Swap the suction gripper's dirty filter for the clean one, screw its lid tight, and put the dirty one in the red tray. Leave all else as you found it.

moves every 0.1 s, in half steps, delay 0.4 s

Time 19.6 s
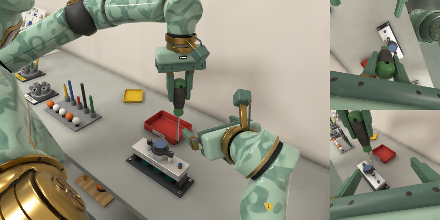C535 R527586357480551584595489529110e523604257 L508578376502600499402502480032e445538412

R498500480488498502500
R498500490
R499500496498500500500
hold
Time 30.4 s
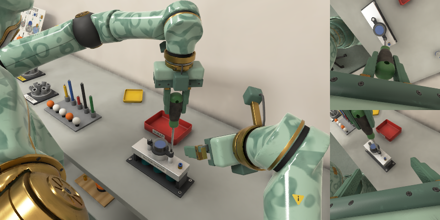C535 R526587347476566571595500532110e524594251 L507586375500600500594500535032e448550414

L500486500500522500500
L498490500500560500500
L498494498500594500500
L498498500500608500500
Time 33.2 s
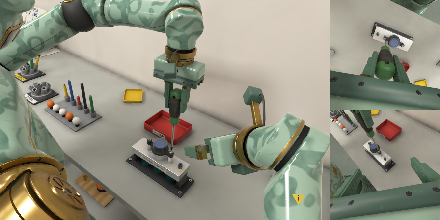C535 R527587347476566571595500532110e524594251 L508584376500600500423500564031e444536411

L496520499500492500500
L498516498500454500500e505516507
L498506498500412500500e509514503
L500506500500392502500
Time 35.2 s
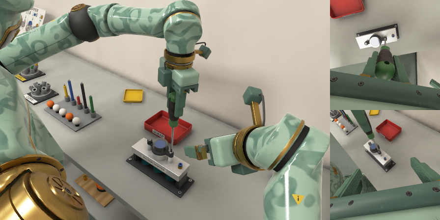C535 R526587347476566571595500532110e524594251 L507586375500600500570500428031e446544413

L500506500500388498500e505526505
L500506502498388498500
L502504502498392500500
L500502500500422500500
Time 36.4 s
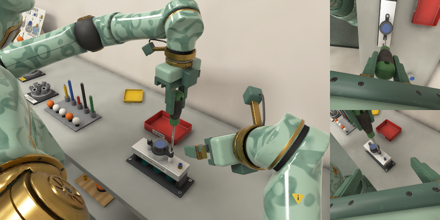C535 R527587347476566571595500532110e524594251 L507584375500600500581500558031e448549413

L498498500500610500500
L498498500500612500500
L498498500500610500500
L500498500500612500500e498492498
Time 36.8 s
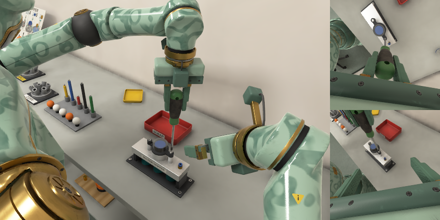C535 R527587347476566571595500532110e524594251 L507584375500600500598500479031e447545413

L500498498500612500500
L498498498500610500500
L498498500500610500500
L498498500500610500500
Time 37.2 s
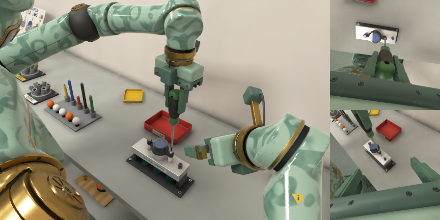C535 R527587347476566571595500532110e524594251 L507584376500600500559500419031e446542413

L500500500500610500500
L500498500500612500500
L500498500500614500500e498496498
L498498500500612502500
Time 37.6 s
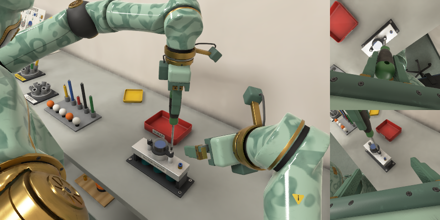C535 R527587347476566571595500532110e524594251 L507584376500600500469500405031e445540412

L498498500500610502500
L498498498500612500500
L498500498500612500500
L500498500500610500500
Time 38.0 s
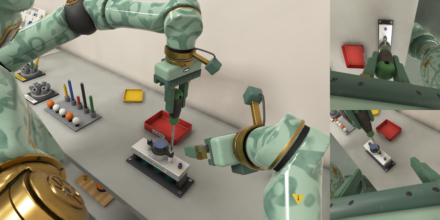C535 R527587347476566571595500532110e524594252 L507584376500600500409500459031e445538412

L500498500500602500500
L500498500500566500500
hold
hold
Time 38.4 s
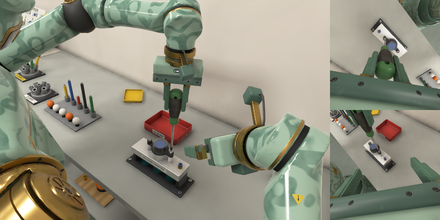C535 R527587347476566571595500532110e524594252 L507584376500600500409500540031e444536411

L498498498500500500500
L498500498
L498510498
L498520498500492500500
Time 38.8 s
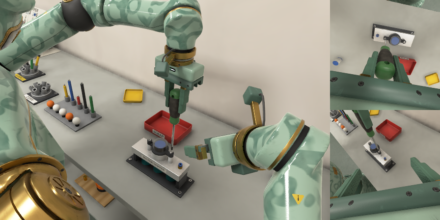C535 R527587347476566571595500532110e524594252 L508584376500600500424500565031e444536411

L498514500500454500500
L498506500500412500500e505516507
L500506500500392500500
L500506500498388500500
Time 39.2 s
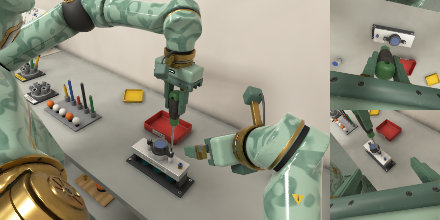C535 R527587347476566571595500532110e524594252 L507586375500600500423500563032e444537412

L500506500498388500500
L500506500500386500500
L500506500500386500500
L498506500500388500500
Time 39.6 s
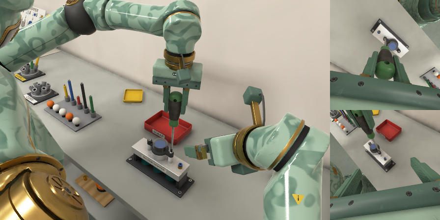C535 R526587347476566571595500532110e524594251 L507586375500600500400500496031e445539412

L498506500500388500500
L498506500500386500500
L500506500500388500500e507518503
L500506500500388500500
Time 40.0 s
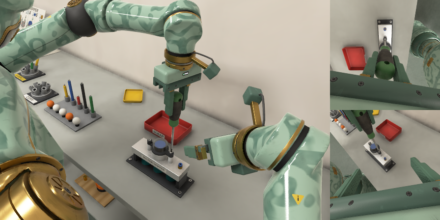C535 R526587347476566571595500532110e524594251 L507586375500600500445500417031e445540413

L498506500500386500500
L498506500500386500500
L498506500500388500500
L500506500500388500500e507524505
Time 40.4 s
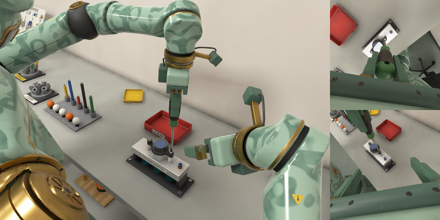C535 R527587347476566571595500532110e524594251 L507586375500600501514501401031e446542413

L500506500500388500500
L498506500498386500500
L498506500498386498500
L500506500498386500500
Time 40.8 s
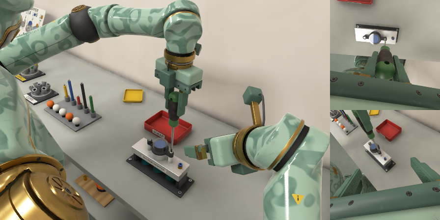C535 R527587347476566571595500532110e524594251 L507585375500600500588500453031e447545414

L500506498500388500500
L500506498500394500500
L500502500498422498500
L500498502498456500500
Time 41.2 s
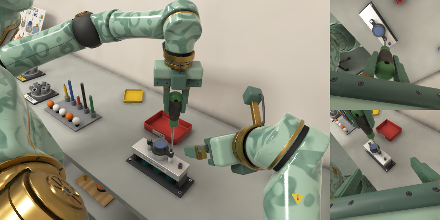C535 R526587347476566571595500532110e524594251 L507585376500600500597500525031e448549414

L500492500498492500500
L498486498500522500500
L498488498500560498500e498492500
L498494500500592500500
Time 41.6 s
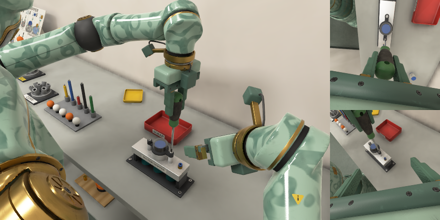C535 R527587347476566571595500532110e524594251 L507585376500600500567501574031e448551414

L500498502500608500500
L500498502500610500500
L498498500500612500500
L498498500500612500500
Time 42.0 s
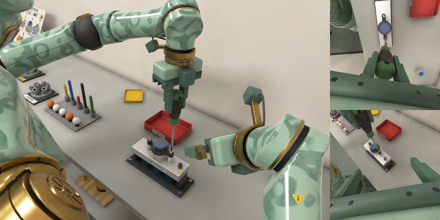C535 R527587347476566571595500532110e524594251 L507584375500600500595500531031e448548414

L500498500500612500500
L500498500500610500500
L500498498500612500500e499492496
L500498500500612500500
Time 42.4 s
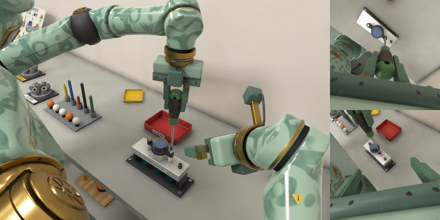C535 R527587347476566571595500532110e524594251 L507584376500600500591500459031e447544413

L498498500500612500500
L498498500500610500500
L500498498500610500500
L500500498500612500500
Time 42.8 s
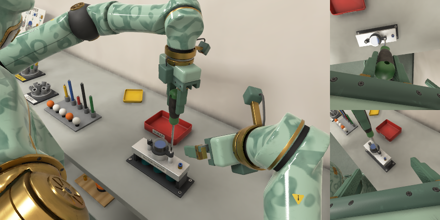C535 R527587347476566571595500532110e524594251 L507584375499600500531500405031e446542412

L498498500500610500500
L498498500500612500500
L498498500500612500500e500498500
L498498498500612500500
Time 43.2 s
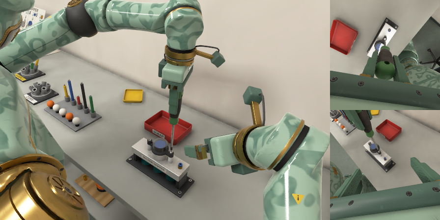C535 R527587347476566571595500532110e524594251 L507584375500600500442500419031e445539412

L498500498500612502500
L500498500500610502500
L500498500500610500500
L498498500500606500500
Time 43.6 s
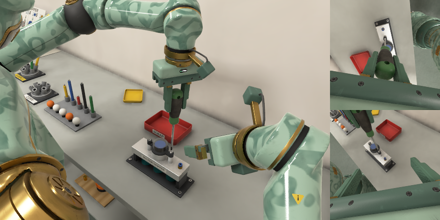C535 R527587347476566571595500532110e524594251 L507584375500600500402500479031e444538412

L498498500500564500500
L498498498500524500500
hold
hold
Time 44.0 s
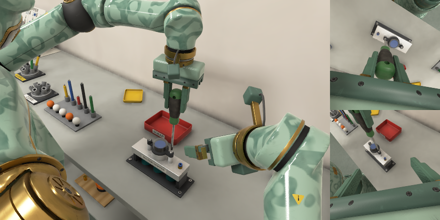C535 R527587347476566571595500532110e524594251 L507584375500600500422500562031e444536411

L498510500
L498520498500492500500
L498514498500452500500
L500506498500412500500
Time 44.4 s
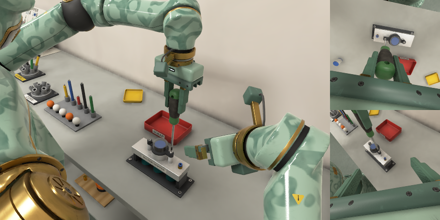C535 R527587347476566571595500532110e524594251 L507584375500600500424500565031e444536411

L500506500498392500500e507516505
L500506500498388500500
L500506500498386500500
L500506500500386500500
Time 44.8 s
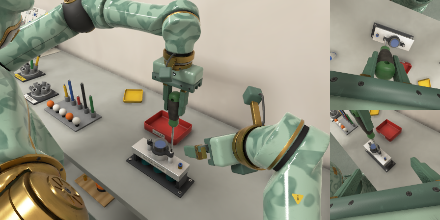C535 R526587347476566571595500532110e524594251 L507585375501600501407500537032e444537412

L500506500500388500500
L498506500500388500500
L498506500500388500500
L498506500498388500500e509520504
